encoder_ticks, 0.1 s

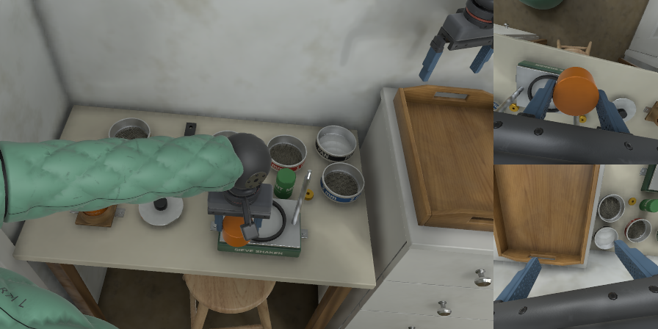R joints 82 55 -77 116 -92 97 -120, 696 -251 1148, 0 0 -100, 0 100 0, 110. L joints 100 54 -124 130 77 -66 58, 556 223 958, 0 -1 -100, 33 94 -1, 59. Torso joints 790. Base. Camera 165 368 1709, 56 -22 -80, -28 -96 7
2980,2673,1167,3369,1002,3153,688,110,3183,2659,637,3530,2920,1298,2712,59,790,0,0,2048

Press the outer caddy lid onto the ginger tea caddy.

2980,2673,1167,3368,1002,3153,688,110,3201,2710,630,3494,2945,1294,2619,50,790,0,0,2048
